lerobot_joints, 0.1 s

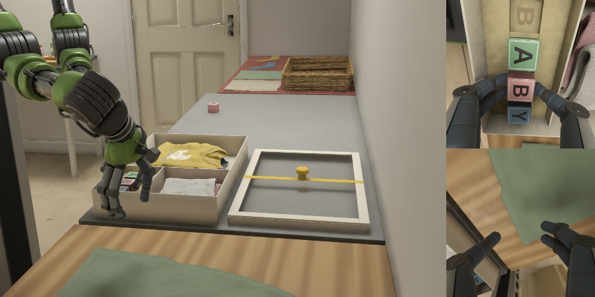R joints 35 39 50 39 -99 78, 606 -505 140, 0 0 -100, -34 -94 0, 61, tips 0 -39 145, 12 38 146, -12 39 146. L joints -55 31 52 -36 -62 -114, 474 -236 61, 0 0 -100, 100 0 0, 33, tips 0 25 145, 12 -25 147, -12 -24 146. Torso joints 729. Base. Camera 1002 -1363 560, -22 92 -32, 97 23 -3
{"right_j1.pos": 35.0, "right_j2.pos": 39.4, "right_j3.pos": 50.3, "right_j4.pos": 39.0, "right_j5.pos": -99.5, "right_j6.pos": 78.3, "right_grip.pos": 48, "right_thumb_x.pos": 0.0, "right_thumb_y.pos": -39.2, "right_thumb_z.pos": 144.8, "right_index_x.pos": 11.5, "right_index_y.pos": 38.4, "right_index_z.pos": 146.1, "right_middle_x.pos": -11.5, "right_middle_y.pos": 38.5, "right_middle_z.pos": 146.4, "left_j1.pos": -54.8, "left_j2.pos": 30.6, "left_j3.pos": 52.1, "left_j4.pos": -36.3, "left_j5.pos": -62.4, "left_j6.pos": -113.7, "left_grip.pos": 26, "left_thumb_x.pos": 0.0, "left_thumb_y.pos": 25.5, "left_thumb_z.pos": 145.0, "left_index_x.pos": 11.5, "left_index_y.pos": -24.8, "left_index_z.pos": 146.6, "left_middle_x.pos": -11.5, "left_middle_y.pos": -24.1, "left_middle_z.pos": 145.9, "t1.pos": 728.7, "forward.pos": 0.0, "left.pos": 0.0, "turn_left.pos": 0.0}

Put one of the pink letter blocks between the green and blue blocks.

{"right_j1.pos": 35.0, "right_j2.pos": 39.5, "right_j3.pos": 50.2, "right_j4.pos": 39.0, "right_j5.pos": -99.4, "right_j6.pos": 78.2, "right_grip.pos": 48, "right_thumb_x.pos": 0.0, "right_thumb_y.pos": -39.5, "right_thumb_z.pos": 144.8, "right_index_x.pos": 11.5, "right_index_y.pos": 38.7, "right_index_z.pos": 146.1, "right_middle_x.pos": -11.5, "right_middle_y.pos": 38.9, "right_middle_z.pos": 146.4, "left_j1.pos": -54.7, "left_j2.pos": 30.7, "left_j3.pos": 51.8, "left_j4.pos": -36.4, "left_j5.pos": -62.2, "left_j6.pos": -113.5, "left_grip.pos": 25, "left_thumb_x.pos": 0.0, "left_thumb_y.pos": 25.6, "left_thumb_z.pos": 145.1, "left_index_x.pos": 11.5, "left_index_y.pos": -25.8, "left_index_z.pos": 147.1, "left_middle_x.pos": -11.5, "left_middle_y.pos": -25.1, "left_middle_z.pos": 146.4, "t1.pos": 728.6, "forward.pos": -0.1, "left.pos": 0.0, "turn_left.pos": 0.0}
